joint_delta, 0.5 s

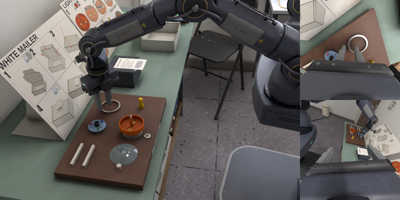R joints 6 18 3 98 45 74 43, 447 -88 317, 0 90 -43, 89 20 40, 110. L joints 7 56 -17 54 -6 66 141, 618 363 59, 0 0 -100, -44 -90 0, 27. Torso joints 496. Base. Camera 149 1024 670, 33 -72 -61, -92 -38 -5

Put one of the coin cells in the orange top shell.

L492412507638474448414500 B500500500
